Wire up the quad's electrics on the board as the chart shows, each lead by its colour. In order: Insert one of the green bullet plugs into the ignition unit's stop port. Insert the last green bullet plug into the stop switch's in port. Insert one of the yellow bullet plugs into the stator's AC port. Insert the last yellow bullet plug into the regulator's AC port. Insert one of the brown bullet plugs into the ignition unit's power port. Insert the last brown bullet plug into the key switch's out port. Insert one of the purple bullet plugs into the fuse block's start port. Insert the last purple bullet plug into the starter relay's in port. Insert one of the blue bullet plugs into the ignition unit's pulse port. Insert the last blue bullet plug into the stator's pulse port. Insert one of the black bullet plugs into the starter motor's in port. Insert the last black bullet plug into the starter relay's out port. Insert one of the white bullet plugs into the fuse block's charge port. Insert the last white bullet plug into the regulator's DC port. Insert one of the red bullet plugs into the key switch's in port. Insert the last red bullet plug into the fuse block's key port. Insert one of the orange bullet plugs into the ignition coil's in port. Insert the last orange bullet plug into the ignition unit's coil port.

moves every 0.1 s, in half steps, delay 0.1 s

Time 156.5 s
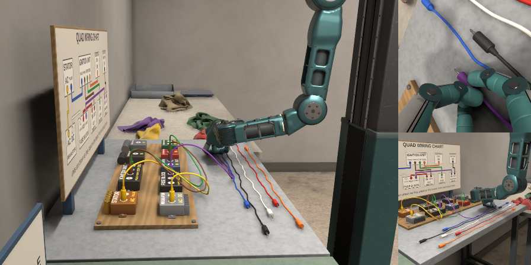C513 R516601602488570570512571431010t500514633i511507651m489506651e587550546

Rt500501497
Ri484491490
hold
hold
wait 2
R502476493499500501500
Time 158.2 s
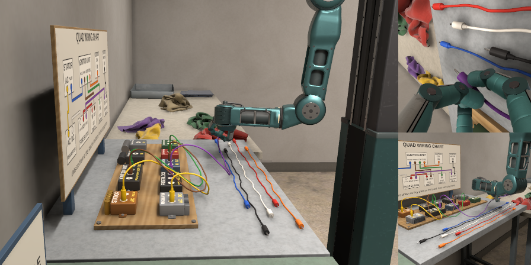C513 R523588610487567573447558437011t500515630i511507651m489506651e587550546

R497500542498544535500
R488500545497544534500
R482502545495546532500
R475502549494546531500
R467502552492546530500
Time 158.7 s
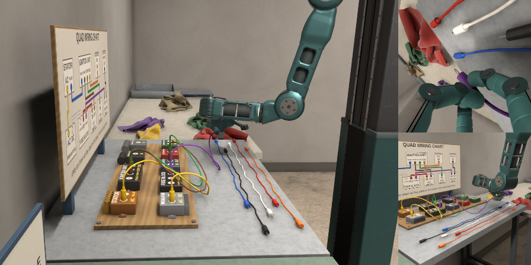C513 R521588621496566575413534465011t500515630i511507651m489506651e573548551

R458498557488546528500
R452494560483546528500
R444488560474542528500
R437484553468538528500
R429478539464530529500
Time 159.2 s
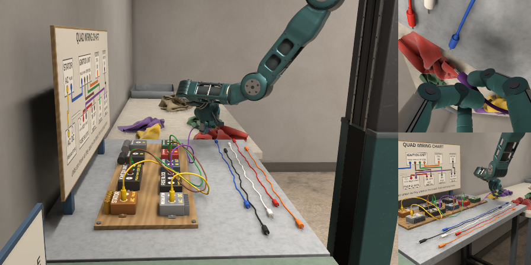C513 R509587636506577563400508501011t500515630i511507651m489506651e548536567

R426472524460524530500
R425468509457516533500
R426462502457510536500
R432462493458502538500
R438460491460496539500
